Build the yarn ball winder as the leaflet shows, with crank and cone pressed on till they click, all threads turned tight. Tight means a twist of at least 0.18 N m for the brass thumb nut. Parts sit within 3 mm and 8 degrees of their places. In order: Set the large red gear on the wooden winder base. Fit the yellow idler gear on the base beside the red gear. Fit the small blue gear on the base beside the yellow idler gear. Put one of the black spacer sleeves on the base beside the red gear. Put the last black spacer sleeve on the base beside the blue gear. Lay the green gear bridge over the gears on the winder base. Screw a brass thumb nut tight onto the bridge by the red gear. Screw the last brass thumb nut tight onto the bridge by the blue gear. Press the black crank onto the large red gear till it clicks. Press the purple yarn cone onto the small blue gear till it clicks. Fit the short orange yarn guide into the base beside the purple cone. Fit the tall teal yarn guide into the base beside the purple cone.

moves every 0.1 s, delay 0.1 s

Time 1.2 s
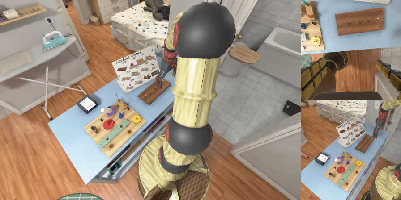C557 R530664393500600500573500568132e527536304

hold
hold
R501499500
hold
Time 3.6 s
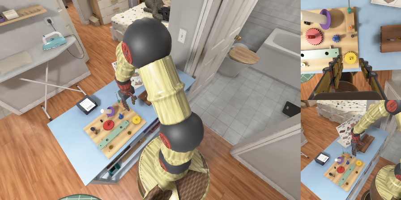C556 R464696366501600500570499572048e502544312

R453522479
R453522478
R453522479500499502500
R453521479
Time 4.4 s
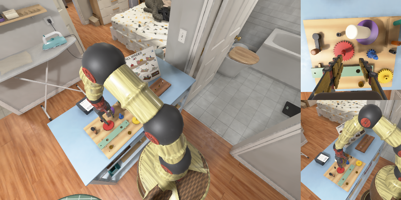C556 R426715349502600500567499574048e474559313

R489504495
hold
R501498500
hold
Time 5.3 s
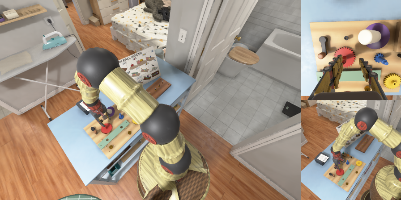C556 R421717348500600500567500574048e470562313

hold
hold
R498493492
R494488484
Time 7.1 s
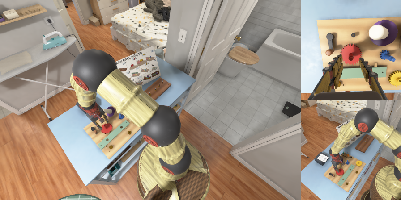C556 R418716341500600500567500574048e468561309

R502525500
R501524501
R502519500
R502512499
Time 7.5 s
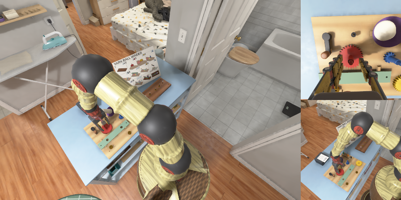C556 R418727341501600500567500574043e464568312

R502505499
hold
hold
R501499500500500501477
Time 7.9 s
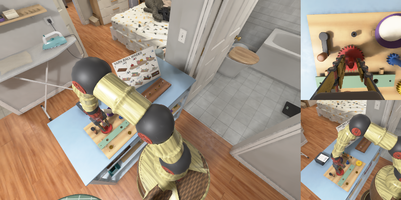C556 R418729341500600500567500574032e463569313

hold
hold
hold
R502498500
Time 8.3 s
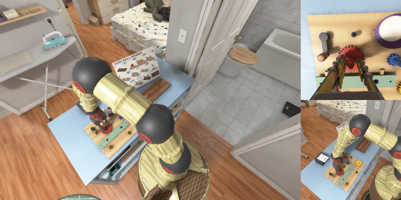C556 R418729341500600500567500574029e463569313

hold
hold
hold
hold
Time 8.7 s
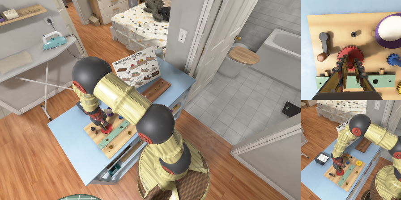C556 R418729341500600500567500574017e463569313

hold
hold
hold
R501491500
R502481500
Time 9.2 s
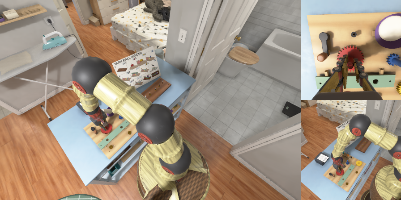C556 R418729341500600500567500574016e463569313

R505468503
R512461507
R523463515
R535472523
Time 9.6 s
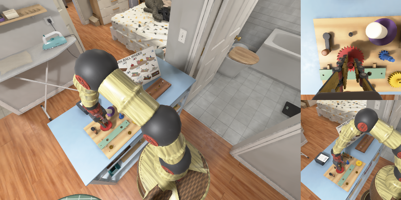C556 R423715345499600500567500574016e473559311

R543483528
R545490530
R546495530
R545496530
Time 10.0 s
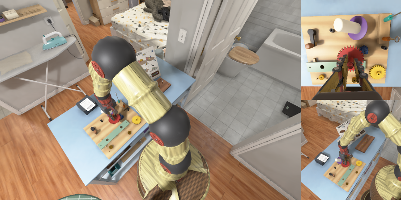C556 R438710355499600500567501574016e481555314

R545497530
R544498532
R543498535
R542498536
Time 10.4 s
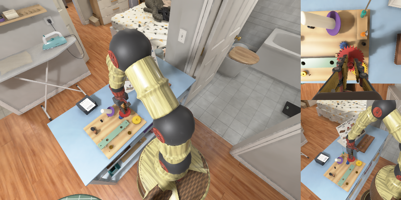C556 R457710368499600499567501574016e491553320

R540498538
R539498539
R538498540
R537498541
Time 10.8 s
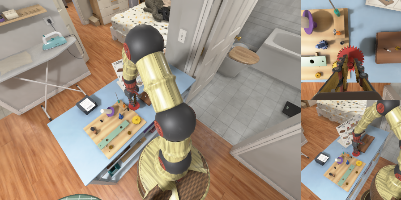C556 R473709384499600499567501574016e500555327

R535498541
R533499542
R532499543
R532500543
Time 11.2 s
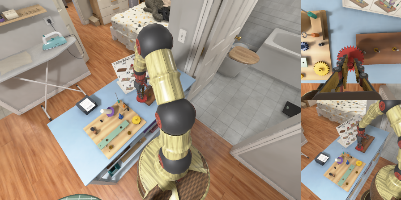C556 R487709401499600499567501574016e507558336

R532502541
R529504538
R521508528
R513510517
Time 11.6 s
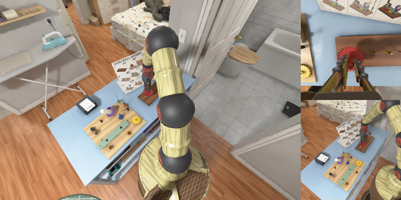C557 R501712419499600499567501574016e514566347

R505507507
hold
R500498498
hold
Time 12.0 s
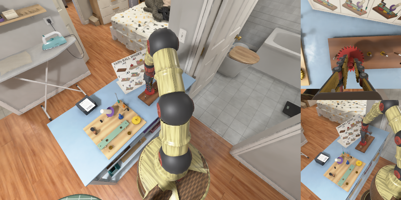C556 R502714421500600500567500574016e515568349

hold
hold
hold
R499498498
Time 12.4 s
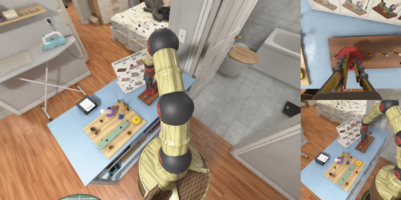C556 R502714421500600500567500574016e514568349

hold
hold
hold
hold
R500500498
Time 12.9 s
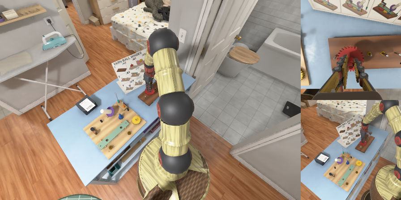C556 R502714421500600500567500574016e514568349

R500502497
R500504497
R500504498
R500504498
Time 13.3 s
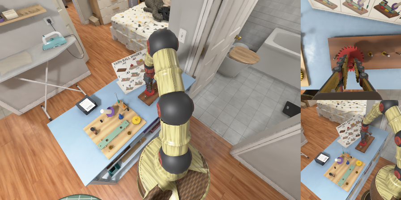C556 R502716420500600500567500574016e514569350

R500503499
R500503499
R500503498
R500503498
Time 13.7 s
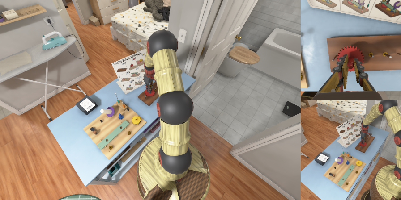C556 R502718420500600500567500574016e514570351

R500503498
R500503499
R500503499
R500503499
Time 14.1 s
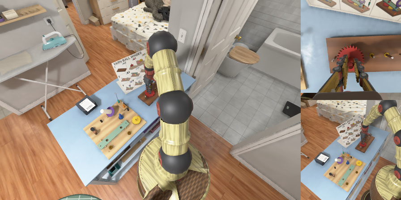C556 R502720420500600500567500574016e514572352

R500504498
R500504498
R500503498
R500502499
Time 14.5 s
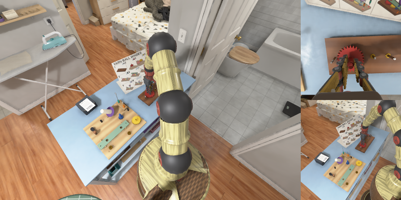C556 R502723420500600500567500574016e514574353

R500503499
R500504498
R500504498
hold
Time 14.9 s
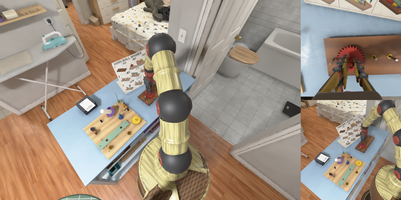C556 R502725420500600500567500574016e513575354

R500498498
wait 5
R500498499500500500513
hold
hold
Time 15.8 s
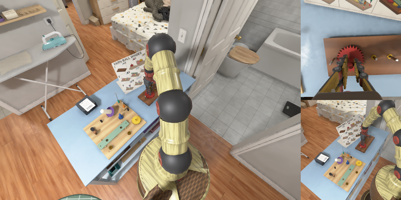C556 R502725420500600500567500574016e513575354

hold
hold
hold
R501496498
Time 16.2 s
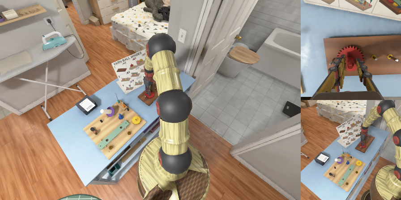C556 R502725420500600500567500574029e513575354

R501485498
R500472499500500500519
R499458498
R497452493
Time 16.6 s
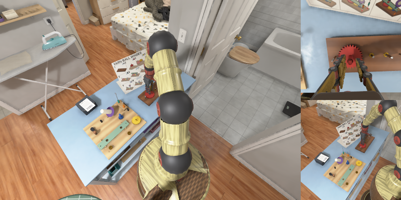C557 R502715420500600500567500574029e514569349

R491461479
R485477463
R480496454
R479508452
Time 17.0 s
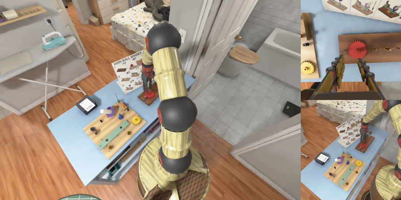C556 R497705410500600501567499574042e513560340

R479516452
R480518452
R481518452
R481517452
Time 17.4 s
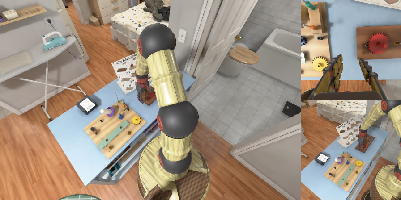C556 R488713388500600501567499574048e507557332

R481518452
R481518453
R481518454
R482516457
